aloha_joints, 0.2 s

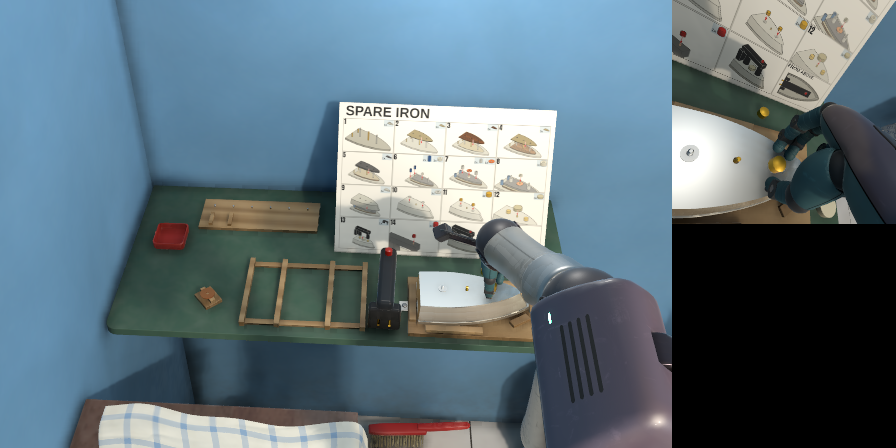R joints 7 4 -28 117 -31 31 53, 389 -272 922, 0 1 -100, 43 -90 -1, 26, tips 15 26 125, 24 68 125, 6 67 125, -10 40 66, -21 39 60. Torso joints 545. Base. Camera -202 623 2014, 56 -48 -67, -66 -75 0
[0.128, 0.065, -0.480, 2.050, -0.546, 0.535, 0.927, 0.27, 0.015, 0.026, 0.125, 0.024, 0.068, 0.125, 0.006, 0.067, 0.125, -0.010, 0.040, 0.066, -0.021, 0.039, 0.060, 0.545, 0.000, 0.000, 0.000]

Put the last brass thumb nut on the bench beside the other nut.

[0.025, 0.166, -0.491, 1.949, -0.669, 0.839, 1.492, 0.28, 0.015, 0.026, 0.125, 0.024, 0.068, 0.125, 0.006, 0.067, 0.125, -0.010, 0.040, 0.066, -0.021, 0.039, 0.060, 0.545, 0.000, 0.000, 0.000]
